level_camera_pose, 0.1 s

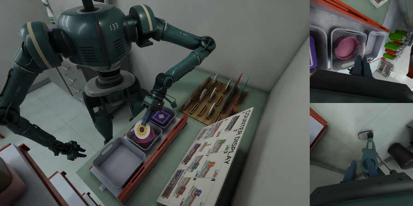R -508 944 473, 33 91 24, -43 -8 90, 30. L -63 552 420, -44 71 -55, -44 -71 -55, 4. Base. Camera 1509, -2 71 70, 100 3 0
R373736368533591524457492590030 L484638355456571445456429445004 B500500500

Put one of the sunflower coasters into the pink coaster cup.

L484644355456571445456429444000
